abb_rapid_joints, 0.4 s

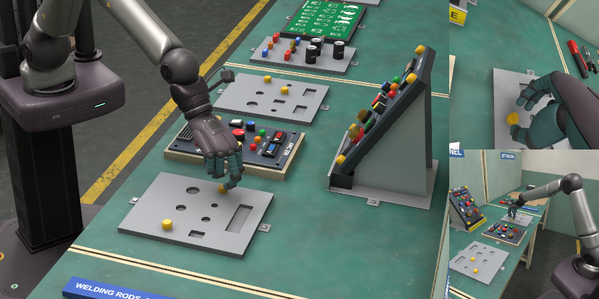R joints -7 37 3 79 -6 26 6, 691 108 48, 0 0 -100, 99 12 0, 29, tips 15 25 124, 24 68 125, 6 69 125, -10 41 66, -22 40 59. Torso joints 519. Base. Camera 1744 -599 870, -71 48 -51, 56 83 0
MoveAbsJ [-7.0,37.2,2.6,79.5,-6.1,26.3,6.3], vmax, fine, tool0;
g_MoveTo 29.1;
Set_thumb [15.2,24.5,124.2];
Set_index [23.7,68.4,125.5];
Set_middle [6.0,68.8,125.0];
Set_ring [-9.8,40.6,66.0];
Set_little [-21.7,39.6,59.2];
Set_torso [519.1];
Set_base [0.0,0.0,0.0];

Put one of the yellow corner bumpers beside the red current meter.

MoveAbsJ [-7.2,38.8,2.2,80.6,-6.3,23.6,6.6], vmax, fine, tool0;
g_MoveTo 18.1;
Set_thumb [15.3,30.6,124.8];
Set_index [23.7,61.4,126.0];
Set_middle [6.0,64.8,125.0];
Set_ring [-9.8,39.6,66.0];
Set_little [-21.4,39.3,58.5];
